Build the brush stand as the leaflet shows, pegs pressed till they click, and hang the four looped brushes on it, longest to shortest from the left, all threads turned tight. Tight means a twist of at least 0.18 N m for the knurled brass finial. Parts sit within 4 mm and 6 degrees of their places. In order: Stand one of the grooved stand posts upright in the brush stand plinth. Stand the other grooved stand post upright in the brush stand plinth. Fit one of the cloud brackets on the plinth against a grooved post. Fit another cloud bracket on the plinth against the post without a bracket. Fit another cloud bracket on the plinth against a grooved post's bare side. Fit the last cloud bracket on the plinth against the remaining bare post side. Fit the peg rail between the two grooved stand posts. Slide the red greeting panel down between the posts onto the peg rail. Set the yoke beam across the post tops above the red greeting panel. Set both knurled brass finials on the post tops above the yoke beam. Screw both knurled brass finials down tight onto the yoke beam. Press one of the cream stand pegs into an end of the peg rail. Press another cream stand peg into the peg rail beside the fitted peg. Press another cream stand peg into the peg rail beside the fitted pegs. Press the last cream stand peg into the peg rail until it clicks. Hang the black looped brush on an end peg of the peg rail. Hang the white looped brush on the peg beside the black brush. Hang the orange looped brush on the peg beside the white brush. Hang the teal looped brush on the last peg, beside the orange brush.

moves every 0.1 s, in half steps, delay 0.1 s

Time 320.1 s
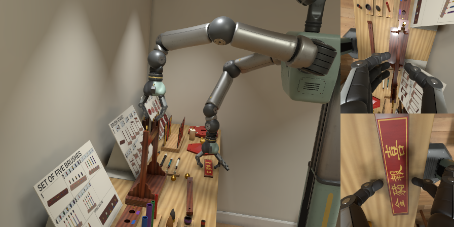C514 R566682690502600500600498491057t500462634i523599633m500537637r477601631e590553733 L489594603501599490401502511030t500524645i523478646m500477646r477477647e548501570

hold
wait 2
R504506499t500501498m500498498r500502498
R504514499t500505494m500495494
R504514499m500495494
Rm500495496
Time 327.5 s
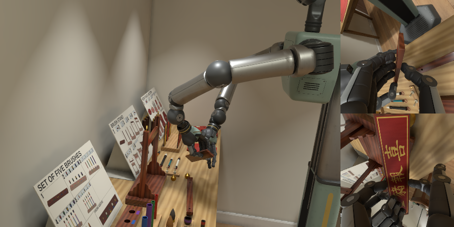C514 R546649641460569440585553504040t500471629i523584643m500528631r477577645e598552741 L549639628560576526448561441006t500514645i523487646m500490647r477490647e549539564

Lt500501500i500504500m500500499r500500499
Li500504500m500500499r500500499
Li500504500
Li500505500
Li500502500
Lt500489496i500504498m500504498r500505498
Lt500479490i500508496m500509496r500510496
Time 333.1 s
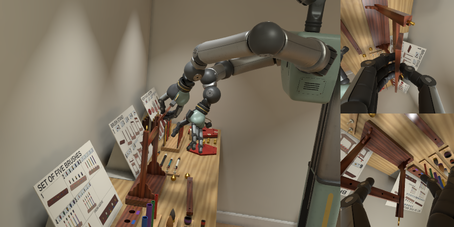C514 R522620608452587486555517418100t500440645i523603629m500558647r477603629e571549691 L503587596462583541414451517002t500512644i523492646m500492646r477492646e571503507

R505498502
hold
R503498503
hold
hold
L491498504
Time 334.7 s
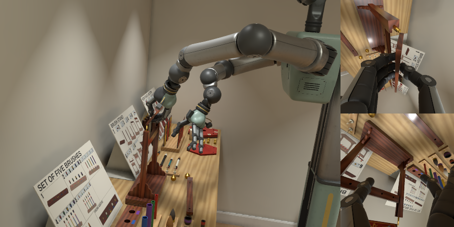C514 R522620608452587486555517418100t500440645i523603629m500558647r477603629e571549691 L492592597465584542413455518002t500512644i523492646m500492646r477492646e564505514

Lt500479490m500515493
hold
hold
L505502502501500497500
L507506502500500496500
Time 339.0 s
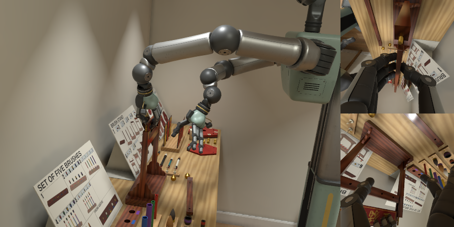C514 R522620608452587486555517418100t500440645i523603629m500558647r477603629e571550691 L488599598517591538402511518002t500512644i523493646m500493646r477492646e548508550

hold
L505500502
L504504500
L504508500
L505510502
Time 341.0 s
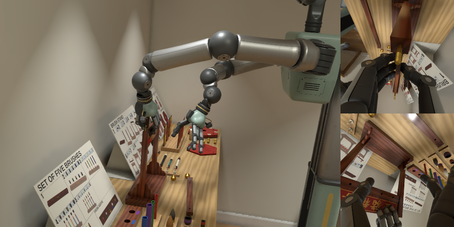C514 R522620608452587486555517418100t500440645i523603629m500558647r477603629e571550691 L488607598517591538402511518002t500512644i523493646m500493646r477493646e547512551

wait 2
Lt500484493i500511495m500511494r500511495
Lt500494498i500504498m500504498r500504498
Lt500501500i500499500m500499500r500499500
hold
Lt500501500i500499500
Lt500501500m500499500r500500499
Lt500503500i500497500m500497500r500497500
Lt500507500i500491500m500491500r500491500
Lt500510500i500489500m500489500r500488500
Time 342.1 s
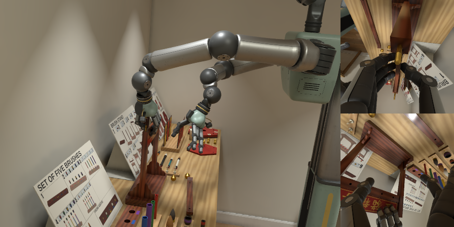C514 R522620608452587486555517418100t500440645i523603629m500558647r477603629e571550691 L488607598517591538402511518008t500515645i523491646m500490646r477490646e547512551

Lt500507500r500491500
Lt500503500
hold
R504498505 L504494500
R512498525503496497500 L502478493i500499500
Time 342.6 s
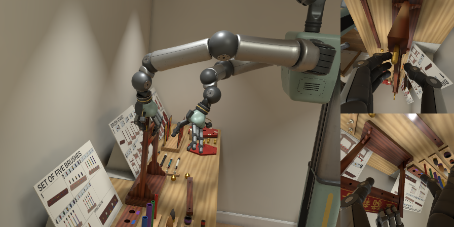C514 R522620608452587486555517418100t500440645i523603629m500558647r477603629e571550691 L488607598517591538402511518026t500523645i523480646m500479646r477479646e547512551

R519500551506492493500 L499460485
R528502575510488492500 L496438478498500501500
R535504592513484489500e502462572 L504428477496500501500t500502500i500498500m500498500r500498500
R535502594512484487500e496436570 L545450494488496502500t500505500i500494500m500494500r500494500e512470459
R533500592512486487500e503446565 L590476511481494505500t500507500i500493500m500493500r500493500e519494426
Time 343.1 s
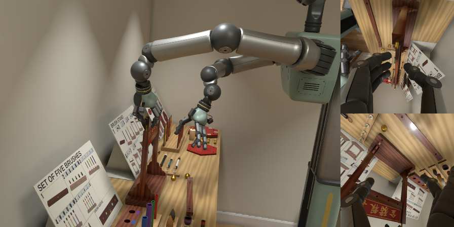C514 R528621623459590488563519424100t500440645i523603629m500558647r477603629e572546703 L486595593516591537402510518026t500523645i523479646m500479646r477479646e549505548

R534502590512484487500e511452562 L611502518477494507500e522510428
R535504594514484486500e515458563 L613524521476496509500
R536504600514484486500e522466564 L598558523479496508500
R534504602514482486500e523460562 L574588521483496506500
R534506602514482486500e526462557 L560608516486496503500
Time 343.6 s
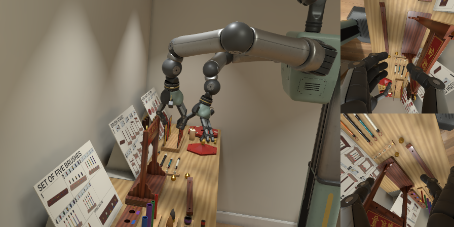C514 R537622648471596494575519437100t500440645i523603629m500558647r477603629e575533721 L512599597508598519401506511040t500530645i523472647m500472646r477472646e554506532

R533506599514484486500e529472553 L550614513491498504500e488568519
R532504584511486489500e530484544 L547614510491498504500
R527502567510488492500e524488534 L550616509491498505500
R517500540506494493500 L550614509491498505500
R508500516503498497500 L548616509491498505500
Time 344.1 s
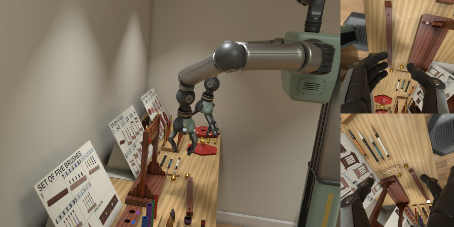C514 R544623673481598502585517451100t500440645i523603629m500558647r477603629e583526735 L525630601504600509400504508040t500530645i523472646m500472646r477472646e551522536

R502498499 L544612509491498505500
L546618508491498504500
L534604506493498503500
L520586503497498503500
L509564501
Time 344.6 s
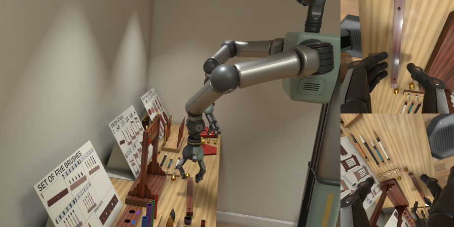C514 R545623675483598503586516452100t500440645i523603629m500558647r477603629e584526736 L537661603501600500400501506040t500530645i523472646m500472646r477472646e551542547

L504548499
L502528499
hold
hold
hold
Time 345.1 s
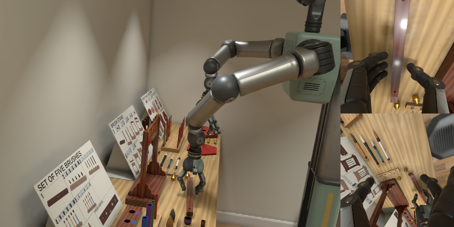C514 R545623674483598503586516452100t500440645i523603629m500558647r477603629e583526736 L538672603500600500400500506040t500530645i523472646m500472646r477472646e553549551

hold
hold
L501498497
hold
L501498497
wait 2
L503512501e498506518
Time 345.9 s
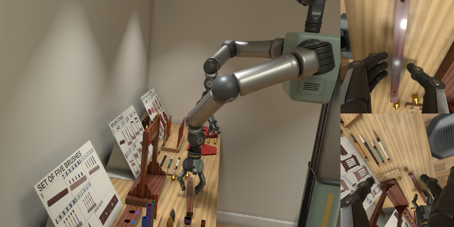C514 R545623674483598503586516452100t500440645i523603629m500558647r477603629e583526736 L537672603500600500400500505040t500530645i523472646m500472646r477472646e553549550

L503526503498500501500
L501532504
L503530501
L502518499
hold
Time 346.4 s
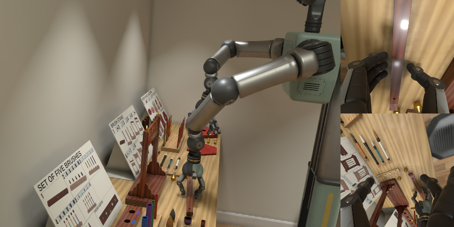C514 R545623675483598503586516452100t500440645i523603629m500558647r477603629e583526736 L537678603500600499400500505040t500530645i523472646m500472646r477472646e554552554

hold
Lt500498500i500502500m500501500r500501500
Lt500495500i500505500m500504500r500504500
hold
Lt500495500i500505500m500504500r500504500
Lt500495500i500505500m500504500r500504500
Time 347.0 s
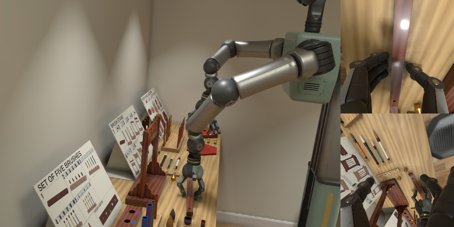C514 R545623675483598503586516452100t500440645i523603629m500558647r477603629e583526736 L538679603500600499400500505035t500527645i523475646m500475646r477474646e554553555

Lt500495500i500505500m500504500r500504500
Lt500495500i500505500m500504500r500504500
Lt500495500i500505500m500504500r500504500
Lt500501500i500501500m500504501r500504501
Lt500501500i500499500m500504501r500504501
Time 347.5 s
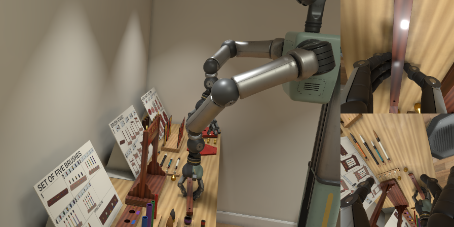C514 R545623675483598503586516452100t500440645i523603629m500558647r477603629e583526736 L537679603500600499400500505024t500522645i523481647m500480646r477480646e554553555

Lt500495499i500503499m500501500r500501500
Lt500486495i500507498m500504498r500504498
L500500500t500478491i500511496m500507496r500508496
Lt500477490i500512496m500510496r500510496
Lt500479491
Li500513496
hold
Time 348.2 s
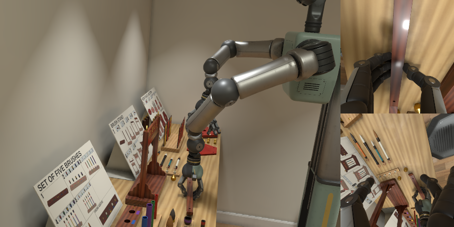C514 R545623674483598503586516452100t500440645i523603629m500558647r477603629e583526736 L537679603500600499400500505021t500519644i523481646m500481646r477481646e554553555

hold
L502484499
L502466499
L498446501
L497432499500502500500
L488408502
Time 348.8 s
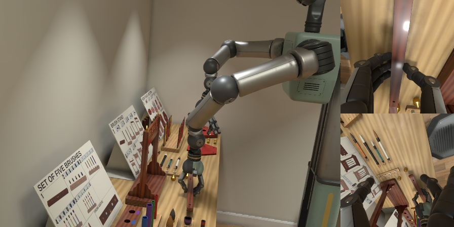C514 R545623675483598503586516452100t500440645i523603629m500558647r477603629e583526736 L537673604500600499400500505021t500519644i523482647m500481646r477481646e553549552

L478392504
L474384505499502498500e484426487
R501498497498502501500t500498500m500502500 L474384505e488426490
R496492478493506509500t500495500m500506500 L472382506500502500500e490430495
R489484453483512517500t500492500m500509500 L472382506500502500500
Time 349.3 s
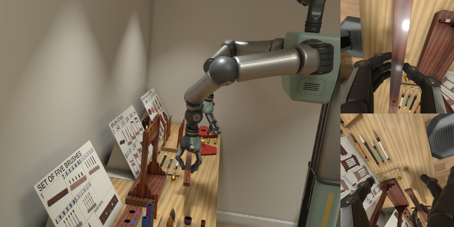C514 R545623674483598502586516451101t500440645i523603629m500558647r477603629e584526736 L531645605500600500400500507021t500519644i523482647m500481646r477481646e549532546

R481478428474518527500t500492500m500508500 L476386505
R474474409466524534500 L472380506500502500500
R471470402463526538500m500502500 L474380505e500416506
R471470400463526538500 L472382506499502498500e503406518
R470470398461524538500 L467384508499504498500e507404525
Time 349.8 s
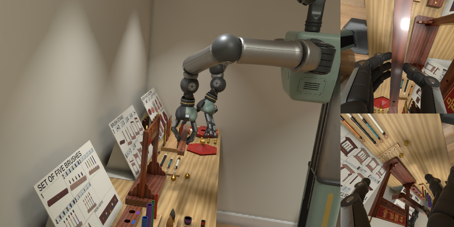C514 R538618654458589484571521433119t500431645i523603629m500568647r477603629e585532736 L524613606500600500400500509021t500519644i523482647m500481646r477481646e549512544

R471470400461524538500e499554479 L460394509e507420529
R474472407464524535500e494546472 L442422511500504500500
R477476417469520531500e483526460 L428460514500506500500
R478478419471520530500e460496440 L423478516500506500500
R477478423473520530500e441470413 L437490513498504501500
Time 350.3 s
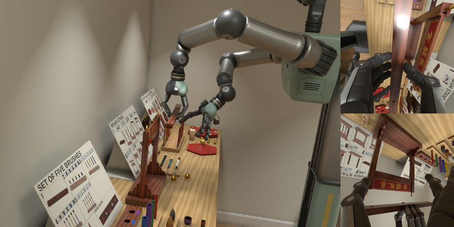C514 R530610629428564472547515413120t500430645i523603629m500568647r477603629e582543728 L510591609500600500401500513021t500519644i523482647m500481646r477481646e550495552

R477480428472520528500e433452386 L453498507498504501500
R481482432474518527500 L472498504501502502500
R484482440479514525500 L491496499
R491486459485508516500
R499492481
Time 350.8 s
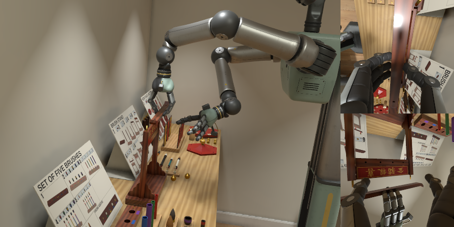C514 R524605610411538474529502404120t500430645i523603629m500568647r477603629e568533698 L498590611501600500401501515021t500519644i523482647m500481646r477481646e549496562

R503496501499502503500
hold
hold
Lt500481492m500511496r500511496
hold
